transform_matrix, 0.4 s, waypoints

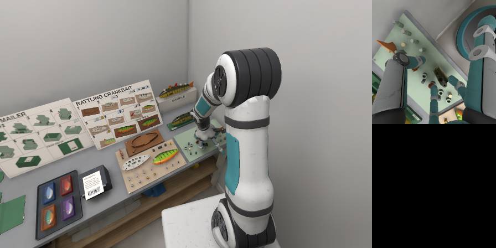R 492 -81 67, 3 -26 -97, -11 96 -26, 68, tips 0 -42 147, 111 -36 131, 24 34 147, -25 34 147, -112 -36 130. Base. Camera 17 168 814, 63 -16 -76, -25 -97 0
matrix: -0.994 -0.108 0.031 0.492 -0.113 0.960 -0.258 -0.081 -0.002 -0.260 -0.966 0.067; gripper: 0.068; thumb: 0.000 -0.042 0.147; index: 0.111 -0.036 0.131; middle: 0.024 0.034 0.147; ring: -0.025 0.034 0.147; little: -0.112 -0.036 0.130
base: 0.000 0.000 0.000

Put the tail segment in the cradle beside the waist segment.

matrix: -0.993 -0.115 0.034 0.492 -0.120 0.959 -0.257 -0.081 -0.003 -0.259 -0.966 0.046; gripper: 0.066; thumb: 0.000 -0.040 0.147; index: 0.113 -0.037 0.128; middle: 0.024 0.033 0.147; ring: -0.023 0.032 0.147; little: -0.112 -0.036 0.129
